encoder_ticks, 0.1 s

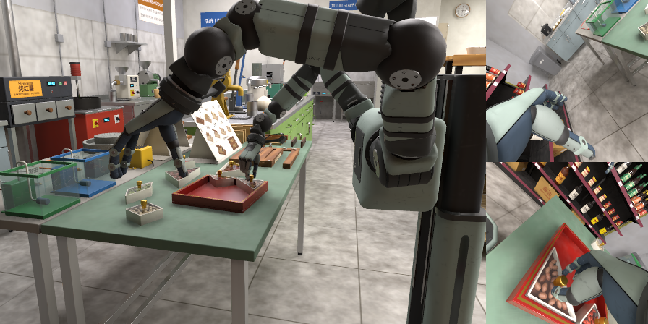R joints 151 29 -12 113 -20 -30 -81, 448 -256 60, 0 -1 -100, 41 91 -1, 15, tips 12 20 105, 13 58 106, 5 37 58, -8 35 52. L joints 171 49 17 85 56 -27 -59, 502 450 263, 1 0 -100, -100 -8 -1, 81, tips 13 10 103, 18 -89 104, 3 -89 105, -11 -90 102. Torso joints 569. Base. Camera 267 980 411, 16 -96 -23, -99 -17 0
3767,2382,1916,3330,1815,1706,1125,15,12,20,105,13,58,106,5,37,58,-8,35,52,3988,2601,2244,3014,2682,1735,1382,81,13,10,103,18,-89,104,3,-89,105,-11,-90,102,569,0,0,2048

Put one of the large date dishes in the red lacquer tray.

3770,2380,1917,3328,1816,1703,1128,16,12,20,105,13,60,106,5,37,59,-8,34,56,3988,2601,2244,3014,2682,1735,1382,81,13,10,103,18,-89,104,3,-89,105,-11,-90,102,569,0,0,2048
